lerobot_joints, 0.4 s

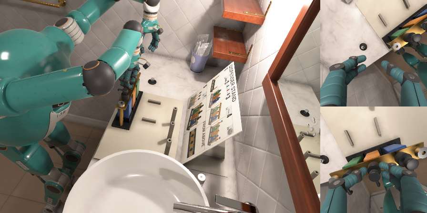R joints 133 23 -77 87 -69 90 19, 389 124 163, -1 -1 -100, -28 -96 1, 28, tips 0 -23 144, 12 20 145, -12 25 147. L joints 134 97 -86 113 -64 100 -84, 413 321 226, 1 -1 -100, -64 -77 0, 34, tips 0 26 145, 12 -25 147, -12 -25 146. Torso joints 413. Base. Camera 583 -647 773, -5 73 -68, 98 18 12
{"right_j1.pos": 132.8, "right_j2.pos": 23.5, "right_j3.pos": -76.7, "right_j4.pos": 86.6, "right_j5.pos": -69.4, "right_j6.pos": 90.3, "right_j7.pos": 18.6, "right_grip.pos": 23, "right_thumb_x.pos": 0.0, "right_thumb_y.pos": -22.9, "right_thumb_z.pos": 144.3, "right_index_x.pos": 11.5, "right_index_y.pos": 20.2, "right_index_z.pos": 145.0, "right_middle_x.pos": -11.5, "right_middle_y.pos": 25.0, "right_middle_z.pos": 146.7, "left_j1.pos": 133.6, "left_j2.pos": 96.9, "left_j3.pos": -86.0, "left_j4.pos": 112.8, "left_j5.pos": -63.9, "left_j6.pos": 99.9, "left_j7.pos": -84.2, "left_grip.pos": 27, "left_thumb_x.pos": 0.0, "left_thumb_y.pos": 26.2, "left_thumb_z.pos": 145.2, "left_index_x.pos": 11.5, "left_index_y.pos": -24.9, "left_index_z.pos": 147.0, "left_middle_x.pos": -11.5, "left_middle_y.pos": -24.9, "left_middle_z.pos": 146.1, "t1.pos": 413.5, "forward.pos": 0.0, "left.pos": 0.0, "turn_left.pos": 0.0}

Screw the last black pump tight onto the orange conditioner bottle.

{"right_j1.pos": 136.6, "right_j2.pos": 24.8, "right_j3.pos": -73.7, "right_j4.pos": 85.6, "right_j5.pos": -65.8, "right_j6.pos": 94.2, "right_j7.pos": 19.4, "right_grip.pos": 26, "right_thumb_x.pos": 0.0, "right_thumb_y.pos": -25.5, "right_thumb_z.pos": 145.3, "right_index_x.pos": 11.5, "right_index_y.pos": 23.6, "right_index_z.pos": 146.3, "right_middle_x.pos": -11.5, "right_middle_y.pos": 24.7, "right_middle_z.pos": 146.6, "left_j1.pos": 133.6, "left_j2.pos": 96.9, "left_j3.pos": -86.0, "left_j4.pos": 112.8, "left_j5.pos": -63.9, "left_j6.pos": 99.9, "left_j7.pos": -84.2, "left_grip.pos": 27, "left_thumb_x.pos": 0.0, "left_thumb_y.pos": 25.7, "left_thumb_z.pos": 145.1, "left_index_x.pos": 11.5, "left_index_y.pos": -24.5, "left_index_z.pos": 146.9, "left_middle_x.pos": -11.5, "left_middle_y.pos": -24.6, "left_middle_z.pos": 146.0, "t1.pos": 413.5, "forward.pos": 0.0, "left.pos": 0.2, "turn_left.pos": 0.0}
